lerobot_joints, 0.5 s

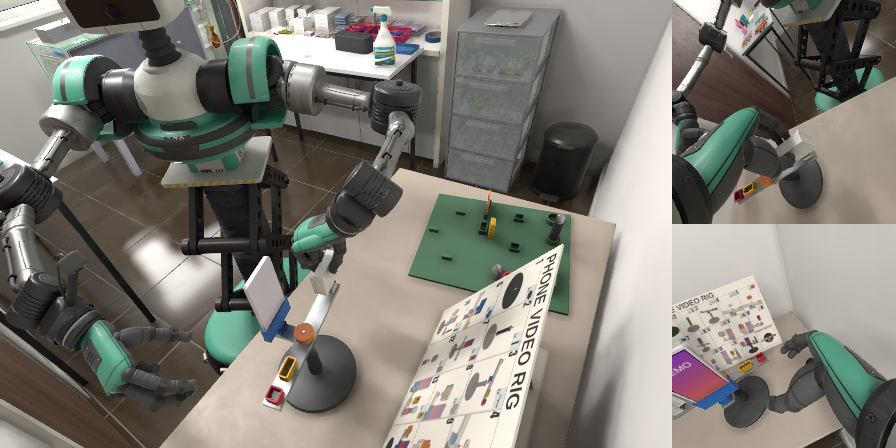R joints 83 8 -77 54 107 -40 23, 611 164 212, -31 70 -64, 92 40 -1, 72, tips 14 3 124, 24 90 126, 6 91 125, -10 40 66, -21 39 60. L joints 65 74 -51 90 120 -98 -92, 422 357 204, 6 -2 -100, 33 94 0, 15, tips 15 -32 124, 23 -61 126, 6 -61 125, -10 -43 56, -22 -42 51. Torso joints 267. Base. Camera 869 475 721, -72 -14 -68, -7 99 -12
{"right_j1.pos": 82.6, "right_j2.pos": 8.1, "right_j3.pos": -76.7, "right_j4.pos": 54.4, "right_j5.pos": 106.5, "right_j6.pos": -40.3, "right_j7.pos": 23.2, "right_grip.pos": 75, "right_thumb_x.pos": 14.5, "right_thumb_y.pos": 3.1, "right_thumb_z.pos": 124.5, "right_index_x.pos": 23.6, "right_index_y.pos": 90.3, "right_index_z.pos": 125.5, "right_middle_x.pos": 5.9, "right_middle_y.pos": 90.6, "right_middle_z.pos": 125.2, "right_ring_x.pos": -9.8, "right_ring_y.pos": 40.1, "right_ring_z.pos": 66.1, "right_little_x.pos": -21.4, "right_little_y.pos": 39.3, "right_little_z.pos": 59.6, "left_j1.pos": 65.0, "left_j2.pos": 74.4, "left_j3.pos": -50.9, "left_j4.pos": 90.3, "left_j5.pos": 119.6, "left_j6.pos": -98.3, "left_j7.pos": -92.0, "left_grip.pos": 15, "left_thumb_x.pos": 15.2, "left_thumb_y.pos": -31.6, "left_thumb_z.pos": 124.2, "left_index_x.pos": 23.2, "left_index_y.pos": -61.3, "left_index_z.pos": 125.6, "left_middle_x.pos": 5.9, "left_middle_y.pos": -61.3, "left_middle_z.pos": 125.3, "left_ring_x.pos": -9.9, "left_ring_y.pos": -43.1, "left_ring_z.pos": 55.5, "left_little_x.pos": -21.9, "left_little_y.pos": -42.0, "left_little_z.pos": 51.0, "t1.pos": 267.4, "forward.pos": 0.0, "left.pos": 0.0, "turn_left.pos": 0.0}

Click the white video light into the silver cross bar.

{"right_j1.pos": 82.6, "right_j2.pos": 8.0, "right_j3.pos": -76.7, "right_j4.pos": 54.3, "right_j5.pos": 106.6, "right_j6.pos": -40.3, "right_j7.pos": 23.1, "right_grip.pos": 75, "right_thumb_x.pos": 14.2, "right_thumb_y.pos": 3.2, "right_thumb_z.pos": 124.4, "right_index_x.pos": 23.6, "right_index_y.pos": 90.5, "right_index_z.pos": 125.5, "right_middle_x.pos": 5.8, "right_middle_y.pos": 90.8, "right_middle_z.pos": 125.2, "right_ring_x.pos": -9.5, "right_ring_y.pos": 40.2, "right_ring_z.pos": 65.7, "right_little_x.pos": -20.7, "right_little_y.pos": 39.3, "right_little_z.pos": 58.8, "left_j1.pos": 63.9, "left_j2.pos": 74.5, "left_j3.pos": -51.2, "left_j4.pos": 90.2, "left_j5.pos": 119.3, "left_j6.pos": -97.4, "left_j7.pos": -93.1, "left_grip.pos": 0, "left_thumb_x.pos": 18.1, "left_thumb_y.pos": -61.7, "left_thumb_z.pos": 112.2, "left_index_x.pos": 21.3, "left_index_y.pos": -45.2, "left_index_z.pos": 119.5, "left_middle_x.pos": 6.0, "left_middle_y.pos": -47.2, "left_middle_z.pos": 119.3, "left_ring_x.pos": -9.9, "left_ring_y.pos": -43.1, "left_ring_z.pos": 56.5, "left_little_x.pos": -21.5, "left_little_y.pos": -42.0, "left_little_z.pos": 51.1, "t1.pos": 267.4, "forward.pos": -0.1, "left.pos": 0.0, "turn_left.pos": 0.0}
